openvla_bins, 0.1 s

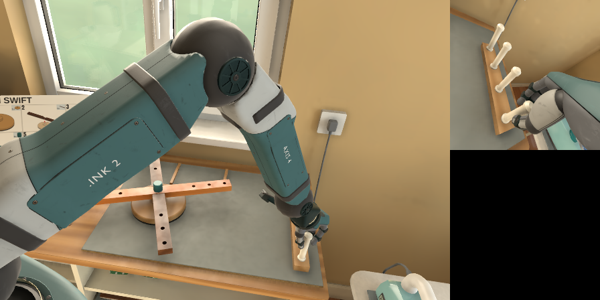R 208 232 796, -7 84 54, 83 -25 49, 20, tips 15 29 124, 24 64 125, 6 64 125. Base. Camera 706, 7 -84 -54

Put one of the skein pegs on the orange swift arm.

128 128 128 128 128 128 37 128 129 127 128 127 128 128 127 128 128 128 128
